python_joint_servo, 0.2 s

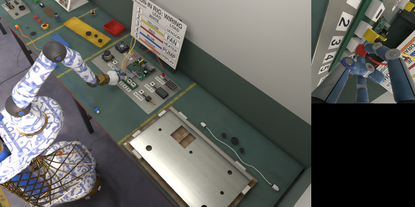R joints 12 42 4 122 -12 -41 0, 640 -42 867, 83 4 -55, 55 3 84, 23, tips 0 28 101, 15 4 147, -14 3 146. Torso joints 522. Base. Camera 86 -948 2118, 37 41 -83, 74 -67 0
arm.servo_j([0.210, 0.741, 0.078, 2.133, -0.214, -0.714, 0.000])
arm.gripper.move(0.023)
arm.move_thumb(0.000, 0.028, 0.101)
arm.move_index(0.015, 0.004, 0.147)
arm.move_middle(-0.014, 0.003, 0.146)
torso.move(0.522)
base.move(0.000, 0.000, 0.000)

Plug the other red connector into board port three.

arm.servo_j([0.235, 0.783, 0.086, 2.153, -0.238, -0.834, 0.009])
arm.gripper.move(0.008)
arm.move_index(-0.004, -0.001, 0.137)
arm.move_middle(0.006, -0.002, 0.136)
